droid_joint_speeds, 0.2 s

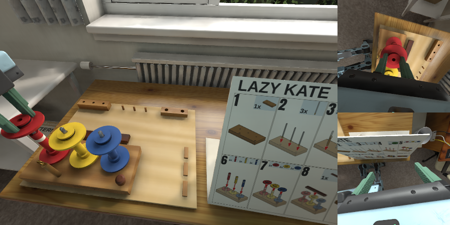R joints 49 115 28 110 -49 115 -147, 320 -418 342, 0 0 -100, 0 -100 0, 110. L joints 154 61 -96 116 110 -100 136, 452 298 183, 0 0 -100, 99 -16 0, 33. Torso joints 248. Base. Head -3 46. Camera 242 -4 408, 69 -3 -72, -5 -100 0

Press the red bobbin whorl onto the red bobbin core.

[0.01, 0.00, 0.00, 0.00, 0.00, 0.01, 0.00, 0.00, 0.04, 0.04, -0.23, 0.09, -0.08, 0.19, -0.01, 0.81, -0.001, 0.000, 0.000, 0.00, 0.00, 0.00]
